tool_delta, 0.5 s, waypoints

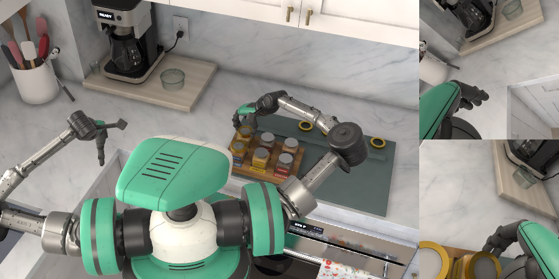R 108 1166 1229, -1 100 -1, -72 0 70, 48, tips 14 14 124, 24 77 125, 7 78 125, -9 40 58, -21 40 53. L -349 1036 1019, 0 100 0, 11 0 -99, 96, tips 15 12 123, 21 -106 124, 4 -106 125, -13 -107 122, -28 -104 102. Base. Camera 1258, -1 70 71, 100 2 0

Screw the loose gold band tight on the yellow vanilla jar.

R503499503501500589485t503509499i499497500m499496499r499502498l500502499 L500500500 B500500500
